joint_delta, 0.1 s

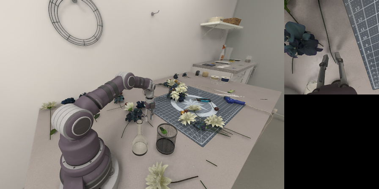R joints -29 69 -5 52 -9 59 -51, 315 170 33, -1 -1 -100, 100 -7 -1, 21. Camera 43 -259 419, 42 80 -43, 88 -47 0

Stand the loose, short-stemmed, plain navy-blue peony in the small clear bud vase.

R498523497499500478496500
